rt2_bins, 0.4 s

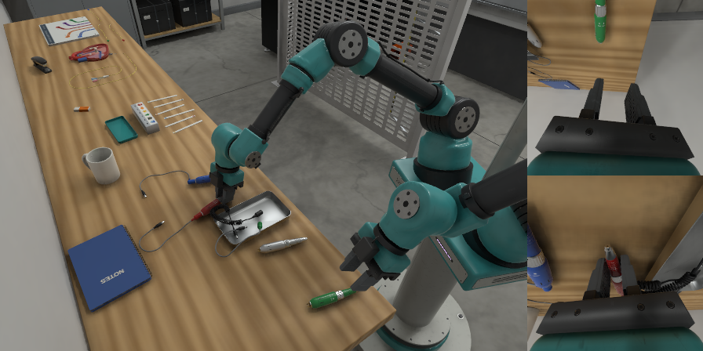R 755 -129 19, 18 13 -98, -58 81 0, 19. L 524 288 169, 50 6 -86, -14 99 -1, 35. Camera 759 630 783, -12 -73 -67, -98 18 -1

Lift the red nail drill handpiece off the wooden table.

0 128 128 128 128 128 128 255 128 128 128 128 128 128 160
